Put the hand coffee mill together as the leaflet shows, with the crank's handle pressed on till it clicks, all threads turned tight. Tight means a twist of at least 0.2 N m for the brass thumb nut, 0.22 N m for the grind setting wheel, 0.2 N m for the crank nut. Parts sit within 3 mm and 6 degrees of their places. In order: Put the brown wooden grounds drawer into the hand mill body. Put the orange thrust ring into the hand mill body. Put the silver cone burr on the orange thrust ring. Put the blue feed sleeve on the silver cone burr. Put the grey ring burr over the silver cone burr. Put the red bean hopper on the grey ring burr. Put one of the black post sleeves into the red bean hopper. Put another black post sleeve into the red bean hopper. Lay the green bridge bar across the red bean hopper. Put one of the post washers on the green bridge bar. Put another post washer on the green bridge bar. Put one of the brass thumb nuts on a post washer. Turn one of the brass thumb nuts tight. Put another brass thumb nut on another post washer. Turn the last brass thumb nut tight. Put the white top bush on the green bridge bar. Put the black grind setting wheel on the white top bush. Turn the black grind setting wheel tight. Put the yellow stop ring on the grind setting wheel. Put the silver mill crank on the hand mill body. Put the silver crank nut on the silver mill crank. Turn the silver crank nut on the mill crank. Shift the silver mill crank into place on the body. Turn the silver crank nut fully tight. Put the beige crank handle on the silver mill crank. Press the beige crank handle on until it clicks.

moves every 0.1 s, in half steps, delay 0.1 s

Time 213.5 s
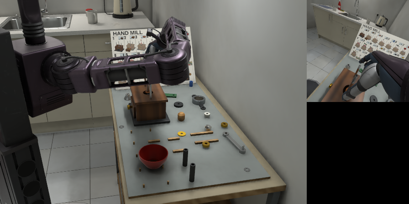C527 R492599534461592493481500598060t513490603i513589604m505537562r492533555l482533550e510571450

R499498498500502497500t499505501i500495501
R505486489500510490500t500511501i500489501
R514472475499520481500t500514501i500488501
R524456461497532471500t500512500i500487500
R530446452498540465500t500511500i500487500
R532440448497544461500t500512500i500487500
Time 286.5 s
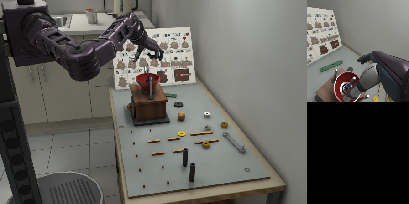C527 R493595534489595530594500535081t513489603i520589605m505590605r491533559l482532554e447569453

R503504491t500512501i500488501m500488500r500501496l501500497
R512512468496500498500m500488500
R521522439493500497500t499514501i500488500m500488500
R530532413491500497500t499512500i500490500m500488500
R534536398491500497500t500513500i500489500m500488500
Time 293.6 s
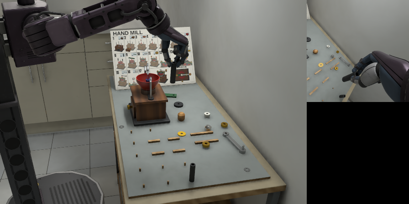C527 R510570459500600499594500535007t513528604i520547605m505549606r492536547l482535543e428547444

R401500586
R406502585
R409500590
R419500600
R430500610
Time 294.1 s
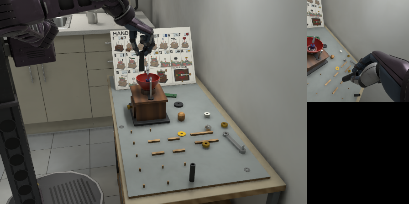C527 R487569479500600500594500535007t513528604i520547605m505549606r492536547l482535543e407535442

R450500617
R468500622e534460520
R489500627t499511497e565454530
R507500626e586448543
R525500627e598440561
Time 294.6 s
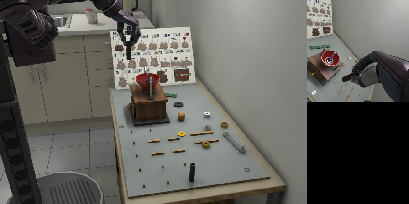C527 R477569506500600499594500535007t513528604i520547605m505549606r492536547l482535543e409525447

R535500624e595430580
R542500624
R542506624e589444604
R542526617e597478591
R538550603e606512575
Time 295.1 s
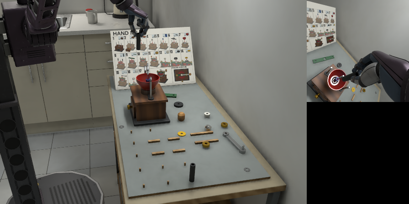C527 R486571538500600499593501535007t512528605i520547605m505549606r492536547l482535543e435508472

R528576575e603540550
R518586546e582546533
R508572521e551536518
R501548509e528522509
R498522504e512512504
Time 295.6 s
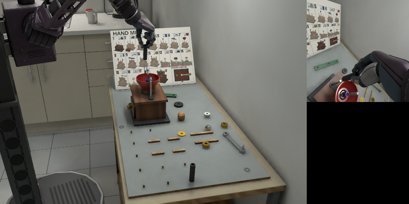C527 R490587549499600500593500536007t512528605i520547605m505549606r492536547l482535543e450514480

R497508502e504506499
hold
hold
R495500503494500492500e506506501
R493500505489500484500e513510508
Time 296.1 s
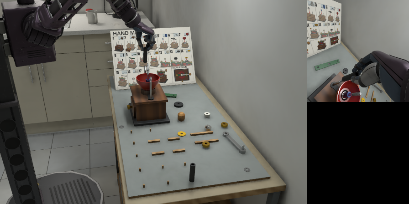C527 R490589549501600500593499536007t512528605i520547605m505549606r492536547l482535543e452516481

R490500507482500474500e518508519
R491500508481500469500e521504530
R491500508483500473500e518500533
R493500507488500479500
hold
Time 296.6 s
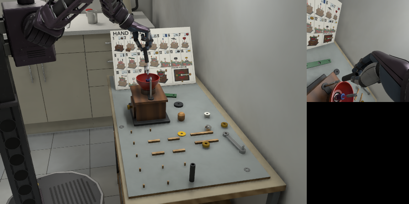C527 R489589550520597488592485537007t512528605i520547605m505549606r492536547l482535543e456517486

R497500502
hold
hold
R500500503502500510500
R501500502506500523500e498518472
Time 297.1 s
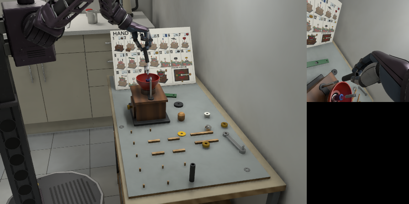C527 R489589550523596486591483537007t512528605i520547605m505549606r492536547l482535543e456516488

R504498502509500528500e503530462
R503498500508500526500
R501498502506500515500
R498498504502500506500
hold
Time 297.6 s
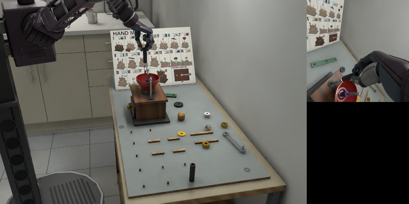C527 R489589550505600492593498536007t512528605i520547605m505549606r492536547l482535543e457520483

hold
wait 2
R497500500
R497500500
hold
hold
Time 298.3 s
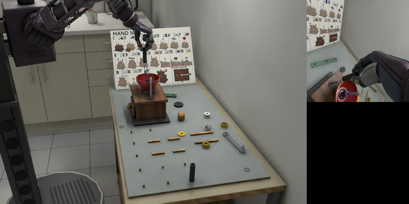C527 R489589550505600492593498536007t512528605i520547605m505549606r492536547l482535543e457520482

hold
R498502501
R500506500
R499510498501500502500
R499510498
R497510500t501512496i499496499m500493497
R498510501
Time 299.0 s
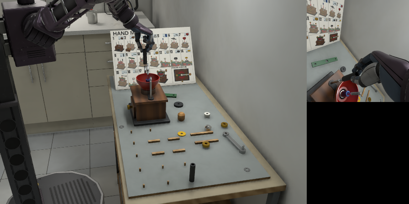C527 R489591550504600492593499536007t512528605i520547605m505549606r492536547l482535543e457521482

R498510501
R498510501
R498510501501500502500
R498498501500500500500
R498498501
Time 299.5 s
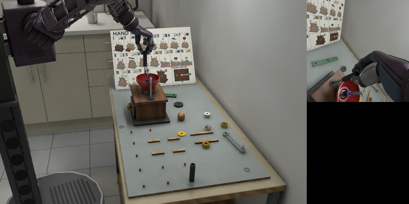C527 R489593550505600492593499536007t513528604i520547606m505549606r492536547l482535543e458522482

hold
hold
hold
hold
hold
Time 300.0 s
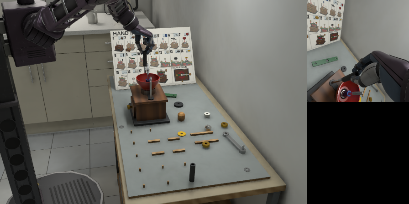C527 R489593550505600492593499536007t513528604i520547606m505549606r492536547l482535543e458522482

hold
R498502501
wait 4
R500502503
hold
Rt500511496i499494498
hold
R498504501
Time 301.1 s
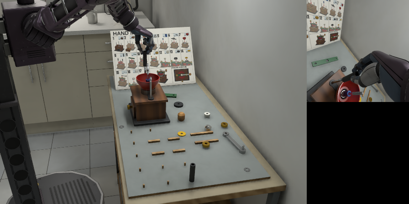C527 R489593550505600492593498536007t513528604i520547606m505549606r492536547l482535543e458522482

hold
hold
R498494501500500503500
R498486501
R498486501
hold
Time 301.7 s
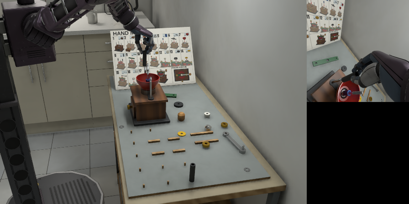C527 R489592550503600492593500536007t513528604i520547606m505549606r492536547l482535543e457522482

hold
hold
R500500503502500499500
R500502503504500495500
R497506502505500494500
R497508502505500494500
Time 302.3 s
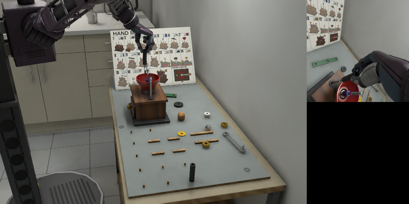C527 R489591550504600493593498536007t513528604i520547606m505549606r492536547l482535543e457522482

R497510502
R498510501
R498510501
R498510501
R498510501
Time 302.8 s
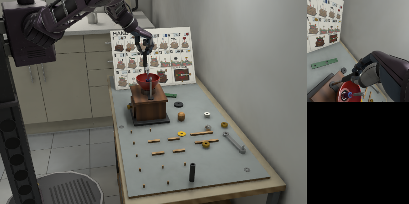C527 R489594550507600496593495536007t513528604i520547606m505549606r492536547l482535543e458523481

R497510502
R497510502
R497510502
R498510501
R498510501
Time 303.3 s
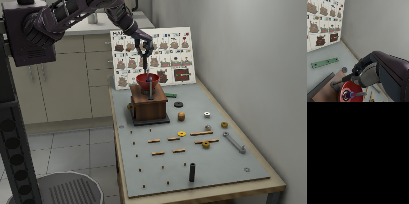C527 R489596550507600496593495536007t513528604i520547606m505549606r492536547l482535543e459525482

R498510501
hold
hold
hold
R498516501
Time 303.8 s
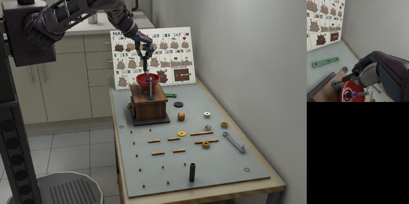C527 R489598550507600496593495536007t513528604i520547606m505549606r492536547l482535543e460526482

R498532501
R498546501
R498546501
R498548501
R498548501
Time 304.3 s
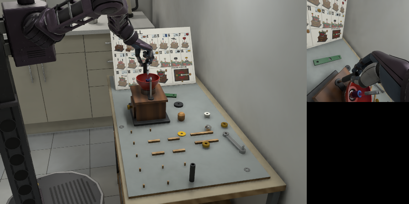C527 R489607550507600496593495536007t513528604i520547606m505549606r492536547l482535543e463529484

R498544501
R498536501
R498520501
hold
hold
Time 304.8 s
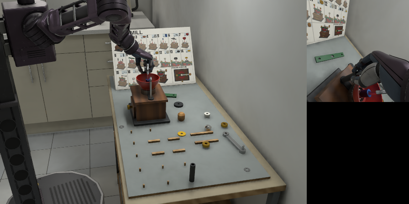C527 R489615550507600496593495536007t513528604i520547605m505549606r492536547l482535543e467535486

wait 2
Rt500505499i499497499m500496499
Rt500499500i500499500m500499500
Rt500498500i500502500m500502500
Rt500496500i500504500m500504500
Rt500495500i500510500m500508500r500500501l500500501
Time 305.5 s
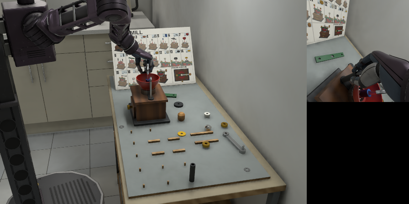C527 R489615550507600496593495536010t513526604i520547606m505550606r492536547l482535543e467535486

Rm500507500r500498503l500500503
Rt500499500i500505500m500503499r500499505l500498504
Rr500499503l500499502
Rl501498503
Rr500500502
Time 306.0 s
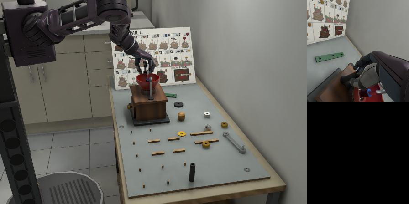C527 R489616550507600496593495536021t513522604i520556606m505556605r492534553l482533548e467535486

Rl501499502
Rl500500502
Rr500500502
R498496501
R498476501
R498452501r500500501
R497418500
R498394497t500497500i500503500m500503500
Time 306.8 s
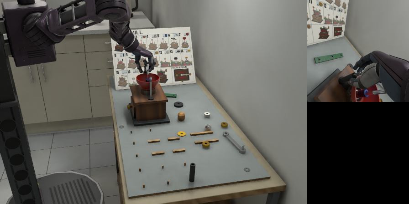C527 R489611550507600496593495536021t513522604i520556606m505556605r492534555l482533550e465533485

R502384482500502500500e444452454
R510390462500506500500e441470439
R519412433501510502500e441502419
R526438408501512502500
R532466392501514502500
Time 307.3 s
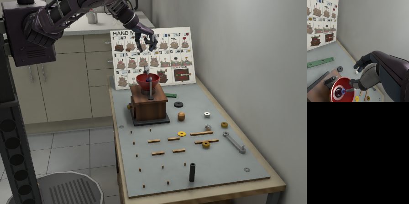C527 R492585540506600496595495532027t512520604i520559606m505559605r492534555l482533550e450526468

R533486387501514502500
R535498386500514503500
R534502388500514503500e463594436
R527502413498512501500e469570456
R518502439e480550475
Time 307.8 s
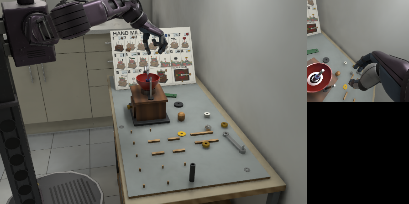C527 R500582516504600497597496522027t512520604i520559606m505559605r492534555l482533550e442542452

R515502455497508500500e489542484
R513500459e493550486
R513500459500508500500e494552487
R516500453500506500500e478498489
R522500434500510500500e458446488
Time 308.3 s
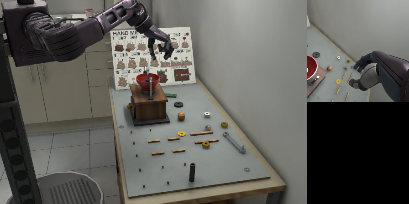C527 R504582503504600497599497516027t512520604i520559606m505559605r492534555l482533550e439554448

R526498411500512500500e450434488
R530498396501514502500e457452491
R534500388501514502500
R537500382501516502500
R535498383501516502500
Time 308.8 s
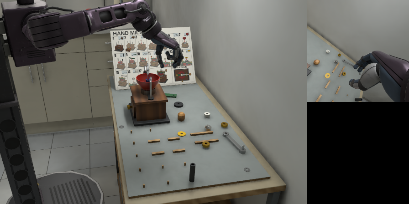C527 R511583482502600498600498507027t512520604i520559606m505559605r492534555l482533550e430544445

R535498386500516500500
R535500386500516500500
R538502386500516500500
R538504386501514502500
R537520392500514503500
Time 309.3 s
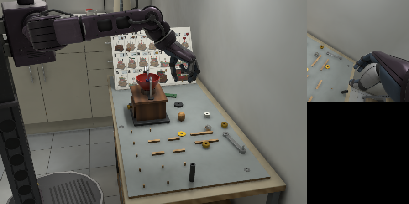C527 R521582453501600500600498494027t512520604i520559606m505559605r492534555l482533550e431547445

R531544398498514501500
R524578420500512503500
R516602445500508500500
R507616475500504500500
R500620490
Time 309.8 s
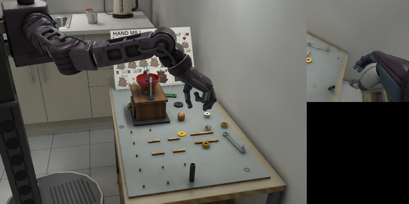C527 R528595431500600501599500485027t512520604i520559606m505559605r492534555l482533550e441563448

R497622500
R498622504
R498618504
R498608504
R498578504
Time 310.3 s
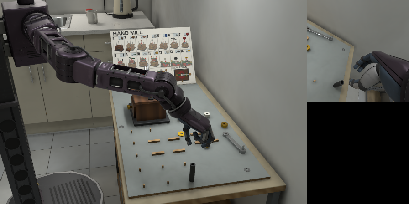C527 R529627429500600501599500484027t512520604i520559606m505559605r492534555l482533550e442574450

R498548504
R498520504
hold
hold
hold
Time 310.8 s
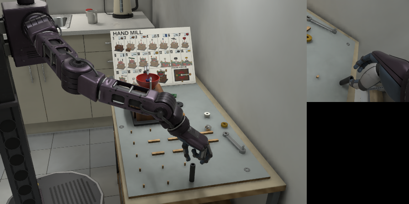C527 R529636429500600500599500484027t512520604i520559606m505559605r492534555l482533550e443579452

hold
hold
R498496504
hold
R497496502
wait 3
R493512500
